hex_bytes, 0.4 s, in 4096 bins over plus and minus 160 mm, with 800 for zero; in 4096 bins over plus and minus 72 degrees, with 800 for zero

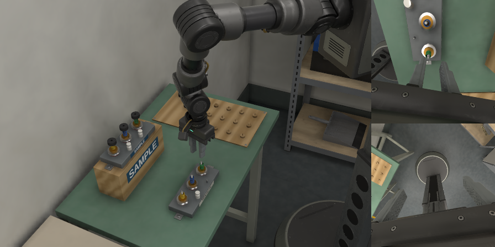R 555 647 1512, 0 100 0, 93 0 37, 110. L -14 1015 1072, 0 100 0, -74 0 67, 27. Base. Camera 1125, -3 64 77, 100 5 0

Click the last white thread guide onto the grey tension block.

80080080080080080000043FB087FC7FA7FA7EEC1B800800800
